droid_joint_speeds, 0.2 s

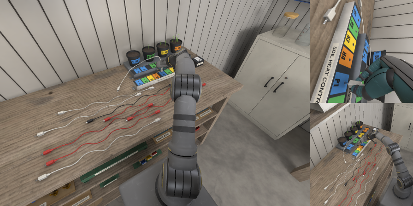R joints 35 45 -4 64 58 48 -131, 620 -291 62, 48 -37 -79, 64 77 3, 1, tips 13 29 104, 13 47 106, 5 38 52. Torso joints 481. Base. Head -30 49. Camera 7 118 571, 57 -33 -75, -51 -86 0

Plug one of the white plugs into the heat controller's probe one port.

[0.03, 0.00, 0.03, 0.07, 0.04, -0.03, -0.08, 1.00, 0.000, 0.000, 0.000, 0.000, 0.005, 0.001, 0.000, 0.000, 0.000, 0.000, 0.000, 0.000, 0.00, 0.00, 0.00]
